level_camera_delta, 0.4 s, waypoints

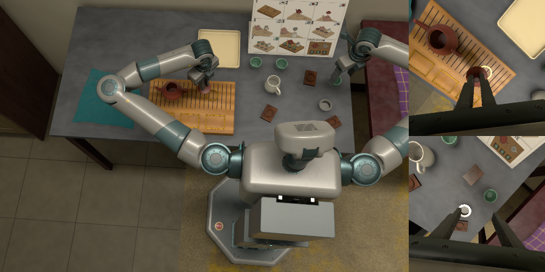R 539 1292 689, 0 100 0, 90 0 43, 80. L -27 1317 668, 1 100 0, 70 -1 71, 15. Base. Camera 2264, -2 95 32, 100 2 0

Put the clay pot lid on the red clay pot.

R501501500500502500500 L385485515500498501485 B500500500
